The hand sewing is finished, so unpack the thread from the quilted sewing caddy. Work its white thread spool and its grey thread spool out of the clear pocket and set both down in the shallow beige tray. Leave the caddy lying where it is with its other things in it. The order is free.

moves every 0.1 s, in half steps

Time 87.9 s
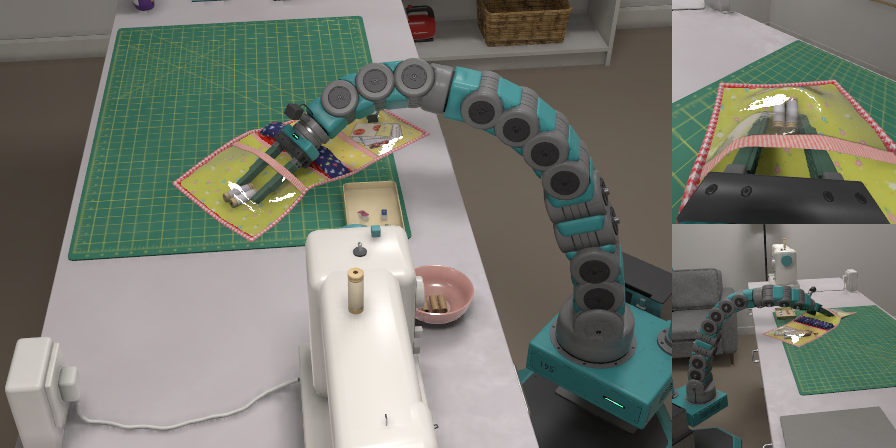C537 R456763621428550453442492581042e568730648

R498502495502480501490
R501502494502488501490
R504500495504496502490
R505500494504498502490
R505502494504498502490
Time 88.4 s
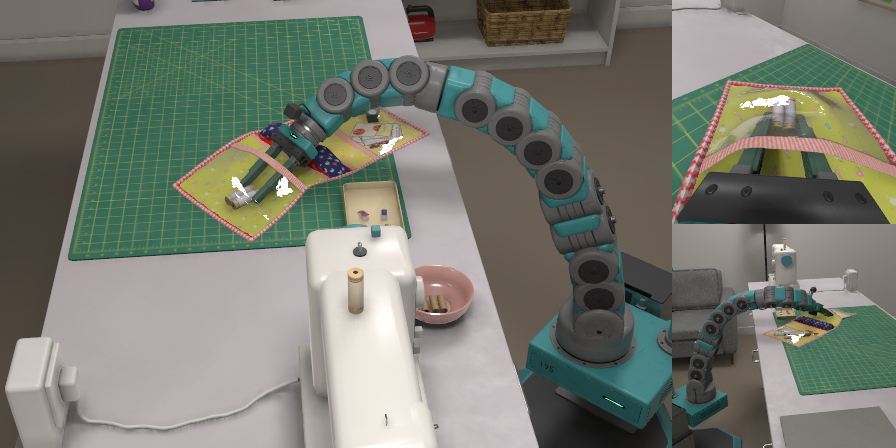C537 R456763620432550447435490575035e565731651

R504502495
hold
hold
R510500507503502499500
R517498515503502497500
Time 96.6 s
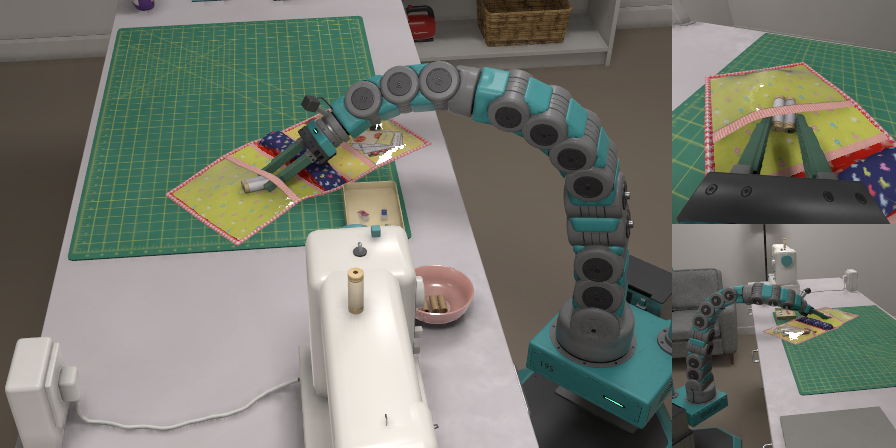C537 R463763630420550467467507594035e579726641

R498500499485484493492
R496502498495470497500
R496502500497462501500
R497502501498462499500
R497502501498462499500
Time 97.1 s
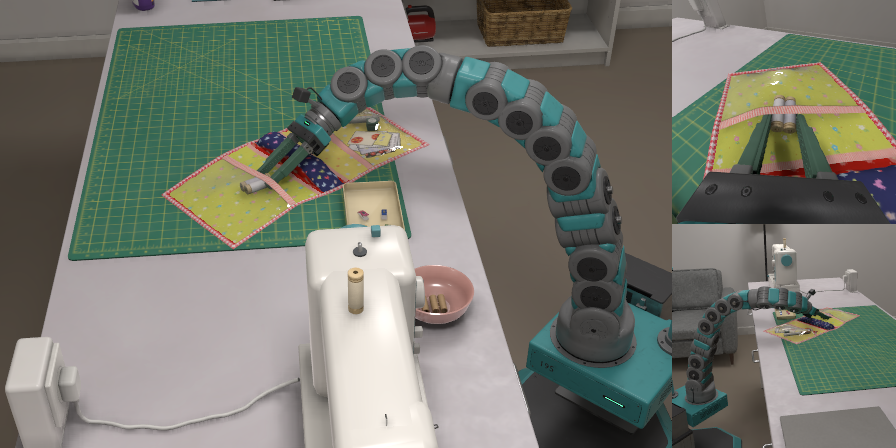C537 R463762630432550446445514582035e570730656

R497502501498464499500
R497502501497478501500
hold
hold
R502502496501498498500
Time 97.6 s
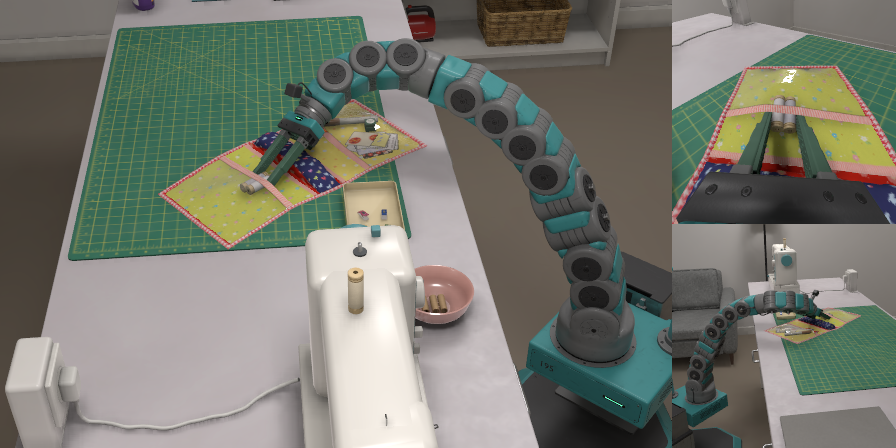C537 R462762630442549435432514572035e563734664

hold
hold
hold
hold
hold
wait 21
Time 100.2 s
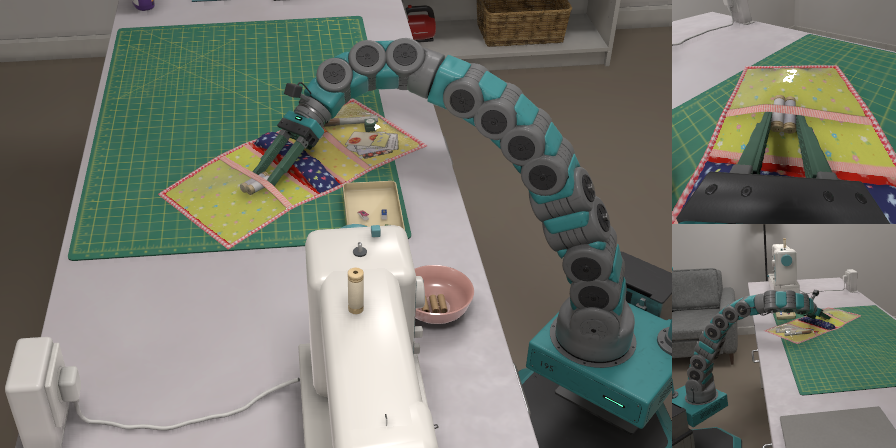C537 R463762630442550435432514572035e562734664

hold
hold
hold
hold
hold
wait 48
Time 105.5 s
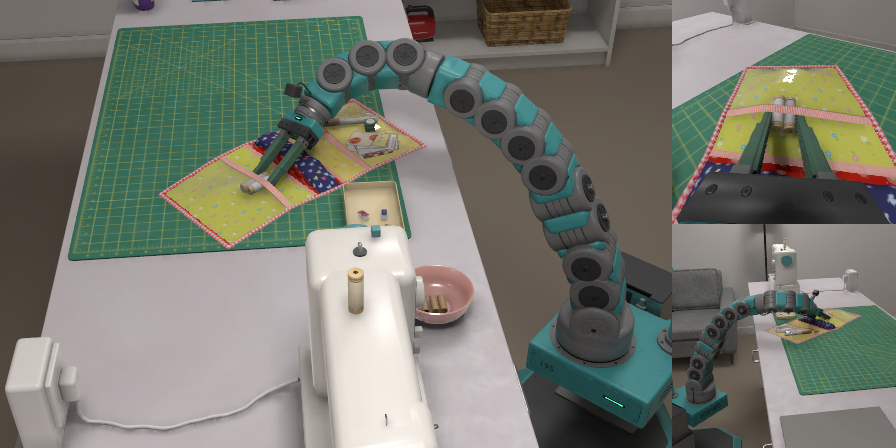C537 R463762630442550435432514572035e562734664

hold
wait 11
R503500497510502507500
R506498501523504513500
R513494506530508512500
R518492513532510508500
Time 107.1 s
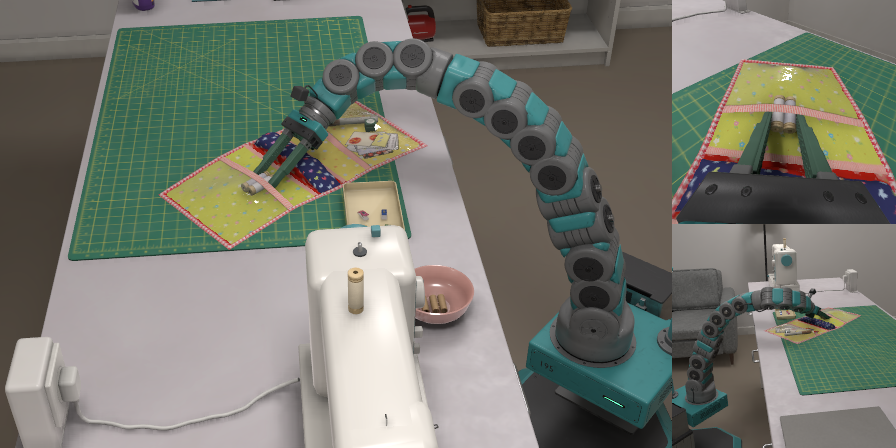C537 R464762631437554444433499575035e568730658

R527490519524510500500
R529490522519512491505
R532484526516514485500
R535480525512516484500
R528470524506516492500
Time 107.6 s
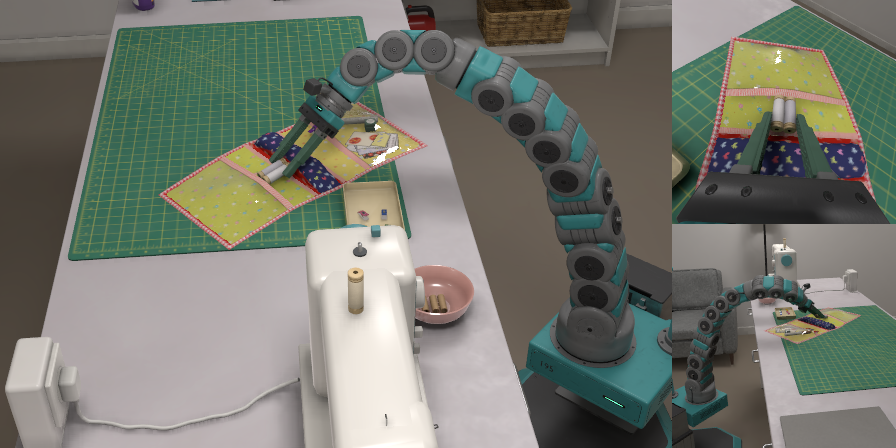C537 R471760636436566461441490580035e575724650

R521462516499514502500
R512476508498510504500
hold
R501498498500500500500
hold
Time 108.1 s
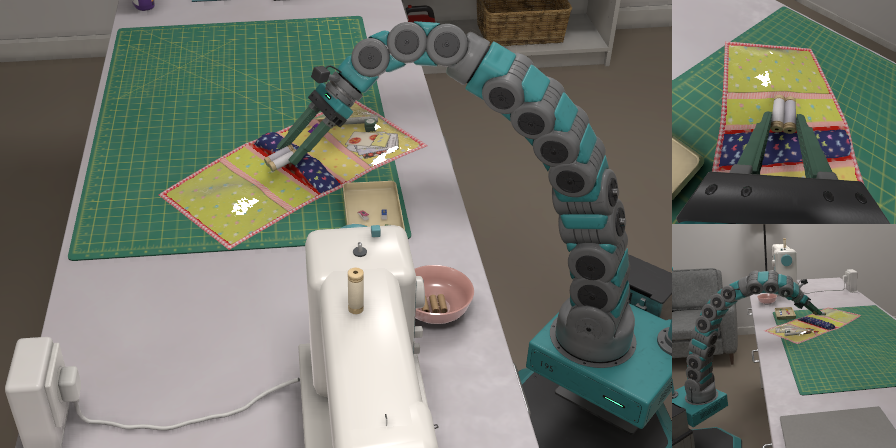C537 R474754639433567468449490585035e579722649

R507496499
R534488485493508506500
R564476470487514509500
R583470463487516509500
R582474465487518509500
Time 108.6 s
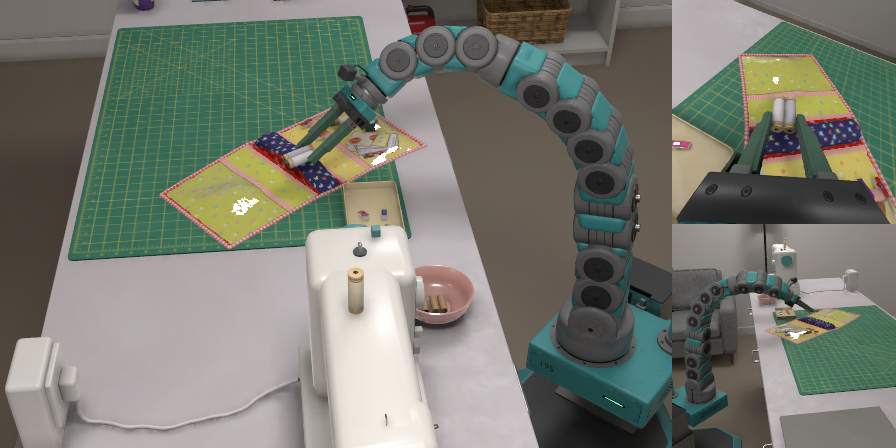C537 R483751635427560468455493589035e596717642

R581484463488518508500
R579494457490516507500e600500432
R573506457500516504500e585508420
R568518457512512499500e572512412
R563526454515510496500e562518408
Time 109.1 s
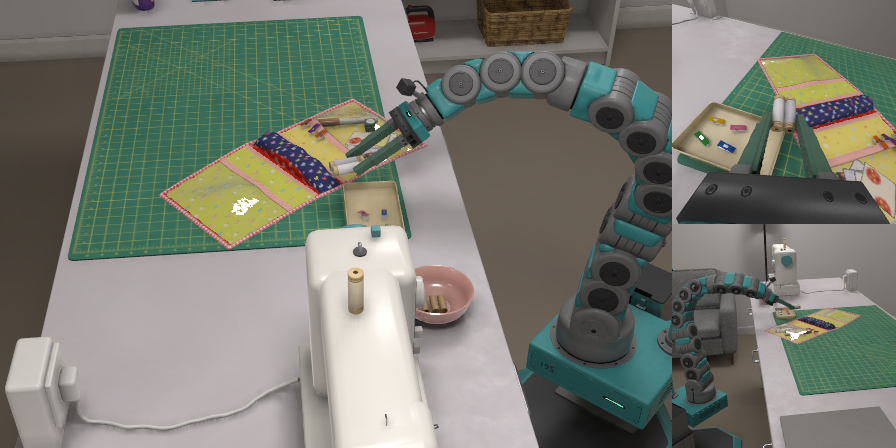C537 R507750623418552478471494595035e623718622

R555534457516510494500e553524414
R535522472511506496500
R510508492503502497500
R499502502
hold
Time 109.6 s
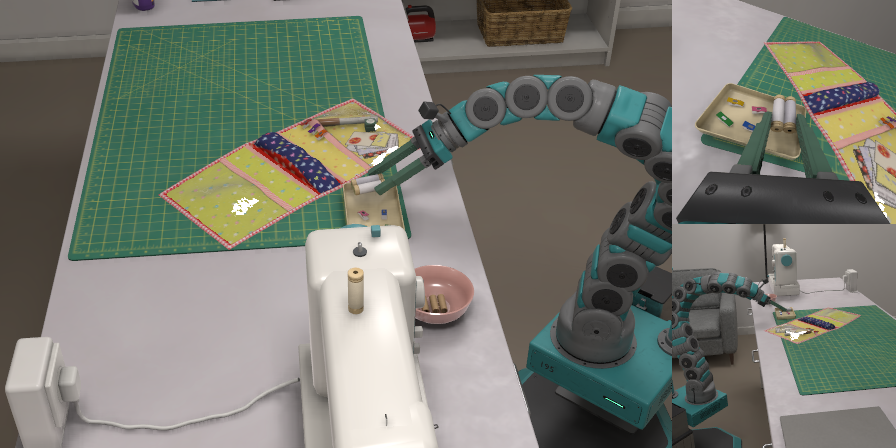C537 R515755617418556486476488596035e631722610

hold
hold
R498500504
R497500503
hold
hold
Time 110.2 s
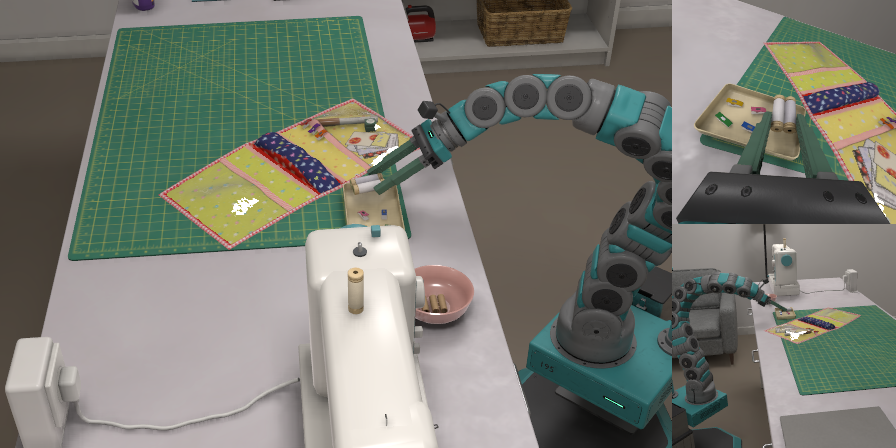C537 R515755617418556486475488596035e630722611

R499500502
hold
R497508501
R495522497497502501500
R495528497497504503500e500514487
R496524498
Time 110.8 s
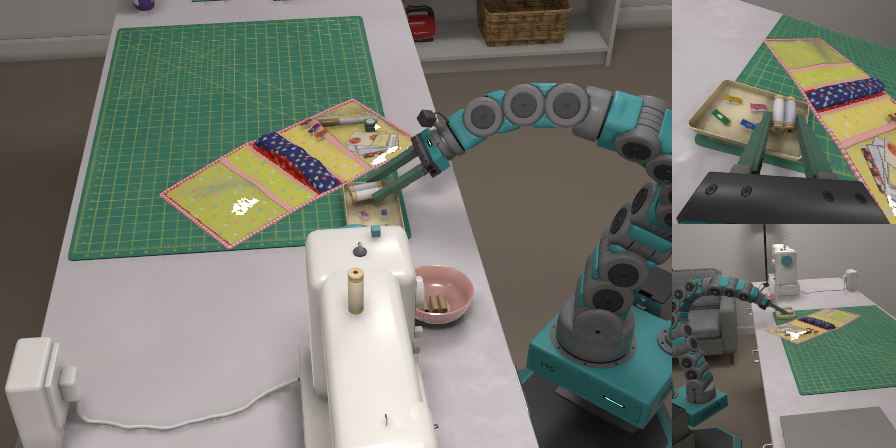C537 R514760617417554487477489597035e631723610

R498516499
R498512499e497506492
R499510502e497506492
hold
hold
hold
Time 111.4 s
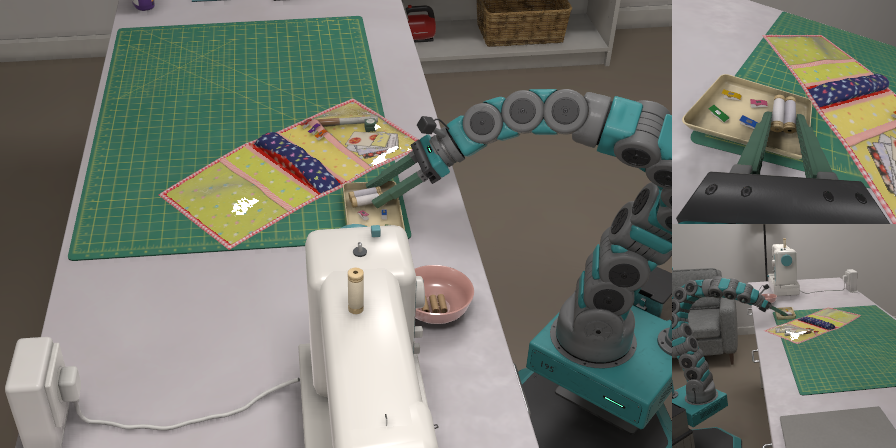C537 R514762616417554487477489597035e630725608

R497502501498500499510
R497502501498500499507
R499500502500500500500
hold
hold
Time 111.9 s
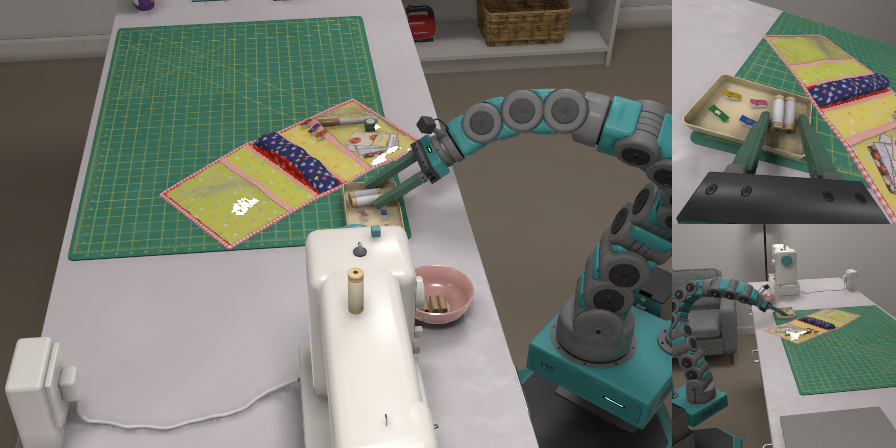C537 R514762617417554486477489597042e630725609

hold
R502494501
R508482502
R514466504498500499500
R514452504493502497500
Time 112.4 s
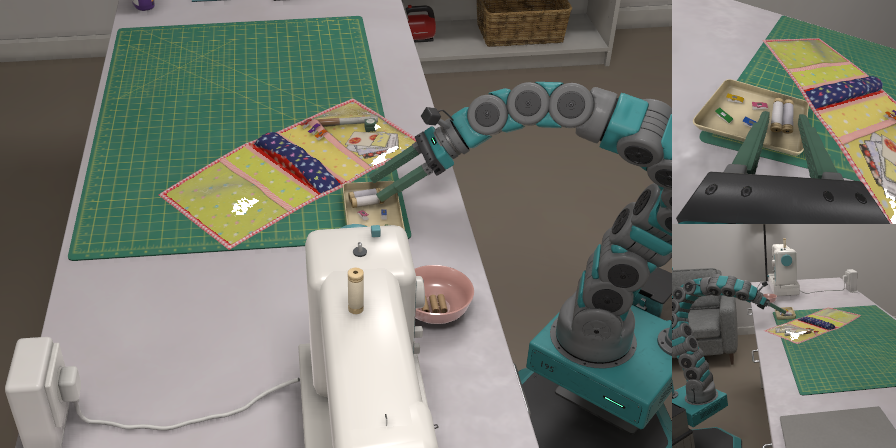C537 R516757617417555486478491597042e632724608

R510448502491502491538
R500452504495500491500
R496464505501498494500
R497486505
hold
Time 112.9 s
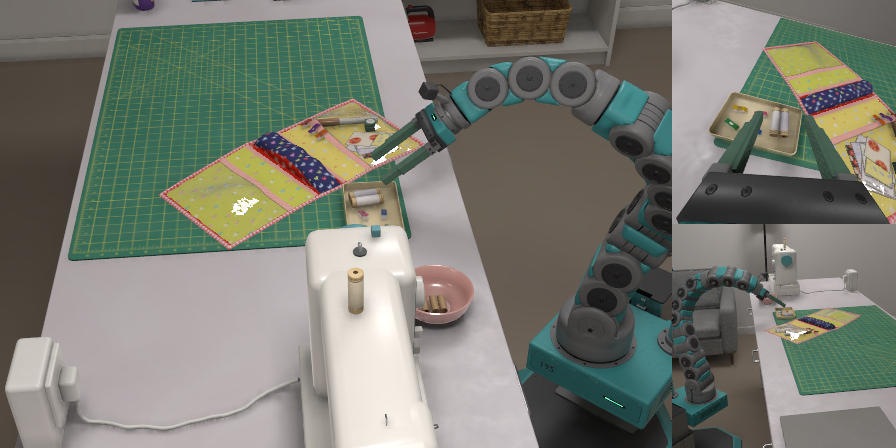C537 R517748617421559486478494597061e628720608

R499498502
hold
hold
hold
R494498504514494498500
R490494507529488498500
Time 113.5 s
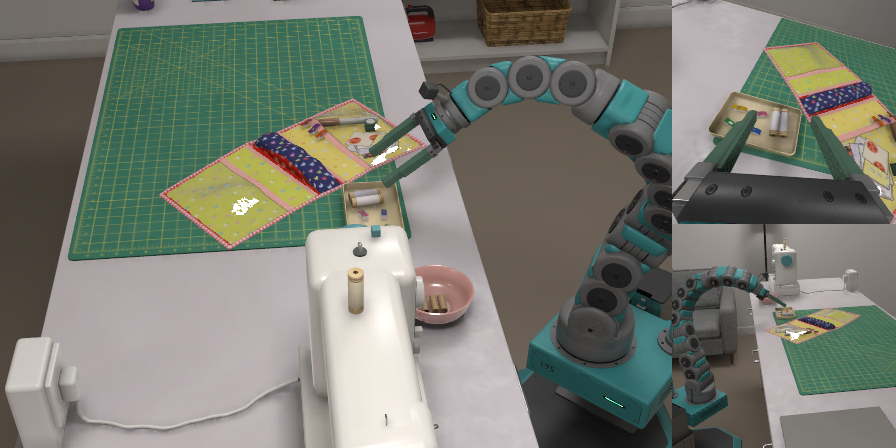C537 R517747618421560487476490596080e628719608

R487496509534486498500
R487498509533488495500
R485498509533488495500
R485498509534486498500
R484496510534486498500
